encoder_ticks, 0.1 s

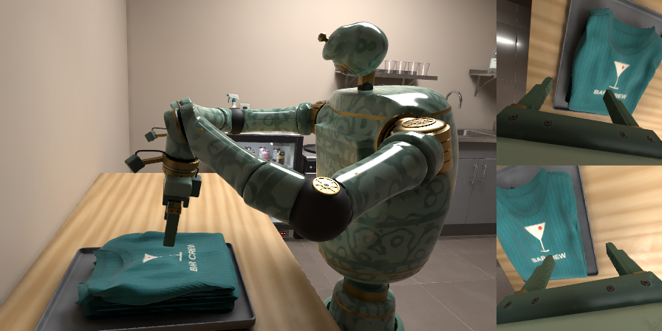R joints 89 33 -75 93 115 -110 93, 550 -136 206, 13 12 -98, 1 -99 -12, 91. L joints 82 35 -63 94 116 -122 96, 554 171 220, 14 -11 -98, 2 -99 12, 90. Torso joints 304. Base. Camera 538 872 523, -19 -95 -24, -98 18 5
3064,2423,1190,3103,3361,801,3105,91,2985,2444,1336,3112,3371,665,3141,90,304,0,0,2048

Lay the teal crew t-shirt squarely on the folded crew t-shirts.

3104,2451,1170,3188,3412,778,3182,93,3023,2480,1307,3196,3439,647,3219,92,304,0,0,2048
